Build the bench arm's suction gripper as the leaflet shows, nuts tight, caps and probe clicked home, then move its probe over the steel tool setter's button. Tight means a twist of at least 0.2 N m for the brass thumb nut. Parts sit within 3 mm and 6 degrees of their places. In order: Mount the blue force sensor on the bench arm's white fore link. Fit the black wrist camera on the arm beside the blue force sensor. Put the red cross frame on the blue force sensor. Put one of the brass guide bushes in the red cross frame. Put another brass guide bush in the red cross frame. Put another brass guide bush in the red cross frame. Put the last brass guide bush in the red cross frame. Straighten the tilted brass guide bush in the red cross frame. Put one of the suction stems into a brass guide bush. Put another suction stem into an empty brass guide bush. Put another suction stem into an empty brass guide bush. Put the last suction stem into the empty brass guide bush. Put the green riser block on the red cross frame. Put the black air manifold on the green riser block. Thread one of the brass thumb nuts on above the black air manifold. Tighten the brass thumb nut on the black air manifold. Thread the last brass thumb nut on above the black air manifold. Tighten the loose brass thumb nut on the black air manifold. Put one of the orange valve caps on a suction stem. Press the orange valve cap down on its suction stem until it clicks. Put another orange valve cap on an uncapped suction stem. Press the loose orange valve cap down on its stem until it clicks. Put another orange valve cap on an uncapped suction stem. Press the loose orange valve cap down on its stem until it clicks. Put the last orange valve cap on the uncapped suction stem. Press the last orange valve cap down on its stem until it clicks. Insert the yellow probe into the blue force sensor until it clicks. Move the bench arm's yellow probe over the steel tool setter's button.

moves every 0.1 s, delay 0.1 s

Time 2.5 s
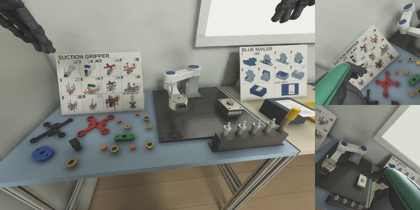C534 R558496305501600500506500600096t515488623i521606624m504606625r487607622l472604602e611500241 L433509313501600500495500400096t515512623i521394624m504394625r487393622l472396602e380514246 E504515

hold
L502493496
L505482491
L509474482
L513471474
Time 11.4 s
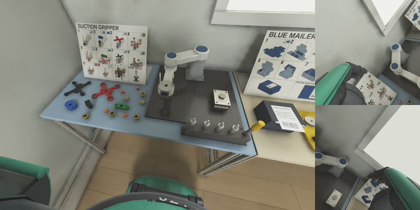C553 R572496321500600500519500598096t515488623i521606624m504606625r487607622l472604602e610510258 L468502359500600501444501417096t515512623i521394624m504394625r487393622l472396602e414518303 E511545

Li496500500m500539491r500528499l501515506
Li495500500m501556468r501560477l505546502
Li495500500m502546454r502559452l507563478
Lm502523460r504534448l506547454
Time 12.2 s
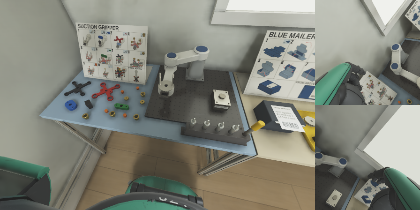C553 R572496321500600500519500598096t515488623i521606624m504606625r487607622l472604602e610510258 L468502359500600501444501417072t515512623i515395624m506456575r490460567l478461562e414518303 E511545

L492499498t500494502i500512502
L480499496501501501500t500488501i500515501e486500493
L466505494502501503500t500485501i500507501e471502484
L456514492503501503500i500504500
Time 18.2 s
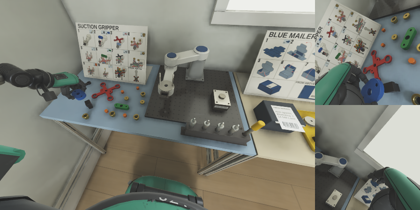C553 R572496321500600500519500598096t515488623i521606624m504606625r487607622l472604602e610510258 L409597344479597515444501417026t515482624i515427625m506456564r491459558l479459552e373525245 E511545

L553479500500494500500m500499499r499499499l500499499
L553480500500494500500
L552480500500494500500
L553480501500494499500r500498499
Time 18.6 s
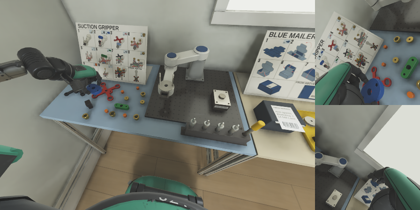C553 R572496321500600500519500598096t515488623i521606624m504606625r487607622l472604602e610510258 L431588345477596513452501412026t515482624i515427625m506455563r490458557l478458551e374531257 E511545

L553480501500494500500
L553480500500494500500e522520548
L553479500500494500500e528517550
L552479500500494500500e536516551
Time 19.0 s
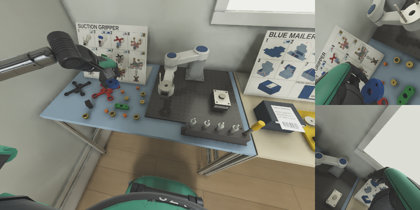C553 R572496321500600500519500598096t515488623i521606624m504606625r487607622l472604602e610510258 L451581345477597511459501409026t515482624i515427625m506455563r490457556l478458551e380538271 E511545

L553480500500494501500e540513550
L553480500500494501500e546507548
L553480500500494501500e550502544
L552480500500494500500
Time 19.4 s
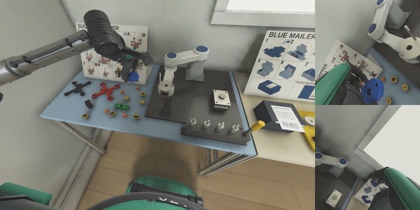C553 R572496321500600500519500598096t515488623i521606624m504606625r487607622l472604602e610510258 L473573345476597509468501405026t515482624i515427625m506455563r490457556l478458551e397543292 E511545

L552480500501494500500
L550482500501495500500
L545486500501496501500
L538491500500496500500e540486513
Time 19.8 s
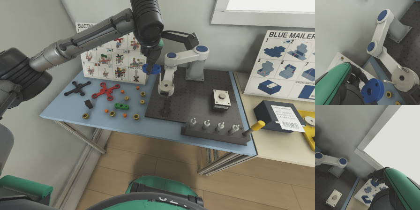C553 R572496321500600500519500598096t515488623i521606624m504606625r487607622l472604602e610510258 L495565345475597507476501403026t515482624i515427625m506455563r490457556l478458551e420542306 E511545

L525502500500497500500e523486507
L513510500e510493503
L504510499
hold
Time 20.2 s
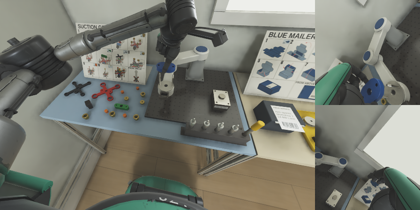C553 R572496321500600500520500598096t515488623i521606624m504606625r487607622l472604602e610510258 L506565345473596506480500402026t515482624i515427625m506455563r490457556l478458551e431538310 E511545

hold
hold
L501502500500499499500
L501505501499499498500
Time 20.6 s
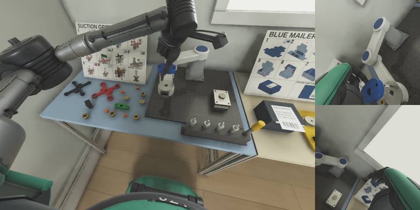C553 R572496321500600500519500598096t515488623i521606624m504606625r487607622l472604602e610510258 L506566345474596506480501402026t515482624i515427625m506455563r490457556l478458551e431538310 E511545

L500507501
L500507501
L500506500
L500506500
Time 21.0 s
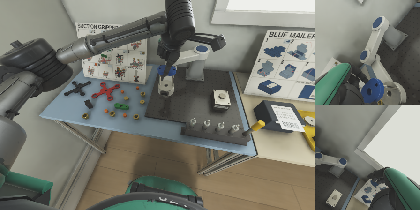C553 R572496321500600500519500598096t515488623i521606624m504606625r487607622l472604602e610510258 L507568345476597505481500402026t515482624i515427625m506455563r490457556l478458551e431540309 E511545

L500507499
L500509499
L500512500
L500516500
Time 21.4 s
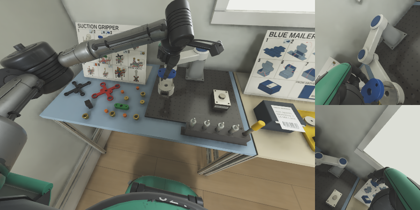C553 R572496321500600500519500598096t515488623i521606624m504606625r487607622l472604602e610510258 L507572345476597505481500402026t515482624i515427625m506455563r490457556l478458551e430542309 E511545

L500519500
L500521499
L500519499
L500515500
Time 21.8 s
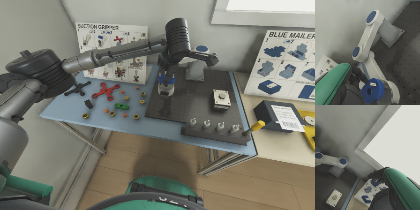C553 R572496321500600500519500598096t515488623i521606624m504606625r487607622l472604602e610510258 L507581345475597505481500402026t515482624i515427625m506455563r490457556l478458551e430546308 E511545

L500511500
L500507499
L500503499
hold
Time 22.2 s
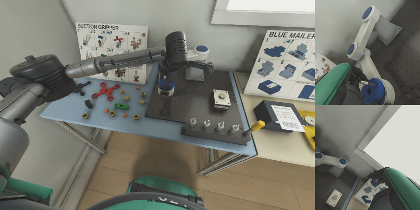C553 R572496321500600500519500598096t515488623i521606624m504606625r487607622l472604602e610510258 L507585345475597505481500402026t515482624i515427625m506455563r490457556l478458551e429548308 E511545

hold
L500500500t500486498i501512498
Lt500495500i500504500
Lt500501500i500499500
L500497500t500502500
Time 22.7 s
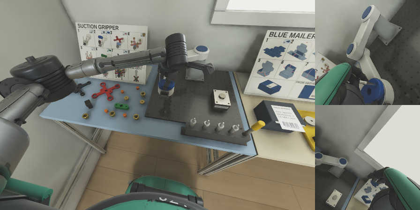C553 R572496321500600500519500598096t515488623i521606624m504606625r487607622l472604602e610510258 L507586345475597505481500402027t515483624i515426625m506455563r490457556l478458551e429548308 E511545

L500489500t500502500i500499500e500492501
L498480499t500502500i500498500
L491471499500498500500t500505500i500494500m500500502r500501501l500501501
L481470499500495500500t500507500i500491500m500501506r500501502
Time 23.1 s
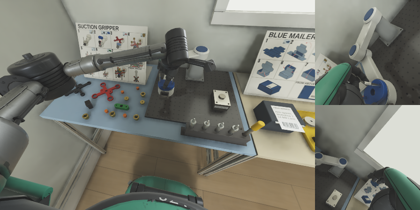C553 R572496321500600500519500598096t515488623i521606624m504606625r487607622l472604602e610510258 L507582346476597505481500402030t515485624i515425625m506455563r490457556l478458551e429545308 E511545

L465481499500492499500t500505500r500502506l500501504
L453498499500489499500m500500506r500501504l500501503
L448510499500488499500m500500506r500503504l501502506e460503484
L448514499500488500500i500499500r500502504l501501504e459503481
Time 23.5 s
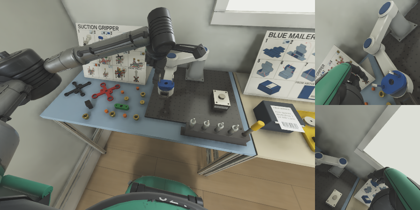C553 R572496321500600500519500598096t515488623i521606624m504606625r487607622l472604602e610510258 L491575345477597502494501400040t515491624i515416625m506456570r490459561l478460554e415544304 E511545

L448516498499488500500l501501504e462502479
L449516498499488500500m500500501e463501476
L449516498500488500500m500500501r500499501
L449515499500488500500r500499501l500500501
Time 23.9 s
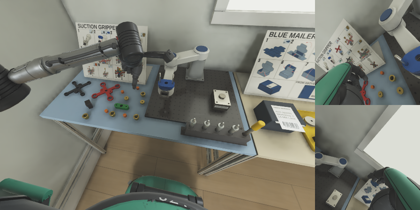C553 R572496321500600500519500598096t515488623i521606624m504606625r487607622l472604602e610510258 L471581344477597498509500400041t515491624i515415625m506456574r490461564l479461559e403544296 E511545

L449516499500488500500r500499501
L449516499500488500500
L449516498499488501500r500500501
L448516498499488501500
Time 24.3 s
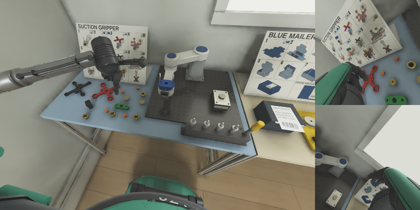C553 R572496321500600500519500598096t515488623i521606624m504606625r487607622l472604602e610510258 L447589343478597494529501404041t515491624i515415625m506456574r490460566l479461560e387543281 E511545

L448516499500488501500
L449515499500488500500
L451515498500488500500
L453516498500489501500
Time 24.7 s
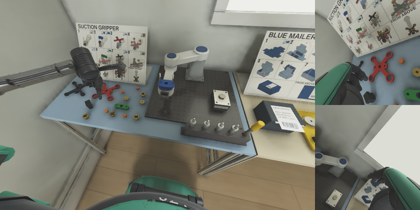C553 R572496321500600500519500598096t515488623i521606624m504606625r487607622l472604602e610510258 L425595343480597490545500411041t515491624i515415625m506456574r490460566l479461560e380540270 E511545

L460517499500491501500
L468517499500493501500
L480518499500495501500
L490517500
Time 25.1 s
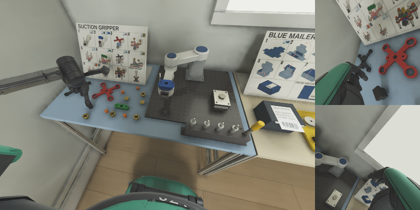C553 R572496321500600500519500598096t515488623i521606624m504606625r487607622l472604602e610510258 L409603342480597487556501417041t515491624i515415625m506456574r490460566l479461560e377538265 E511545

L498511500
hold
hold
hold
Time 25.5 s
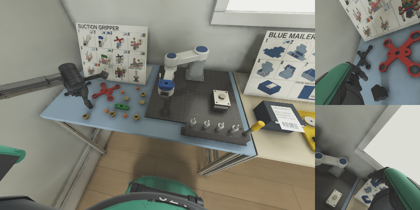C553 R572496321500600500519500598096t515488623i521606624m504606625r487607622l472604602e610510258 L408606342479597487556501417041t515491624i515415625m506456574r490460566l479461560e377538265 E511545

hold
L499505500500501500500t500498500i500503500
L499511499500502500500t500496500i500506500
L499514499500502500500t500496500
L499513499t500496500i500505500
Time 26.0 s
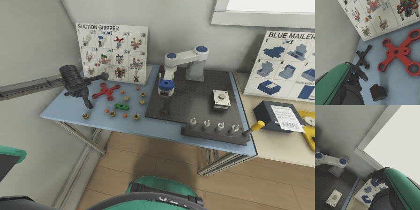C553 R572496321500600500519500598096t515488623i521606624m504606625r487607622l472604602e610510258 L408609342479597487555501416036t515489624i515419625m506456574r490460566l479461560e377539265 E511545

L500510500500501500500t500497500i500505500
L500506500t500497500i500505500
Lt500496500i500505500
Lt500496500i500504500
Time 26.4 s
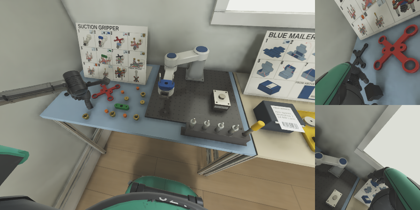C553 R572496321500600500519500598096t515488623i521606624m504606625r487607622l472604602e610510258 L408613342479597487554501416030t515485624i515425625m506456574r490460566l479461560e378540265 E511545

Lt500496500i500504500
Lt500496500i500504500
Lt500495500i500504500
Lt500495500i500504500
Lt500495500i500504500
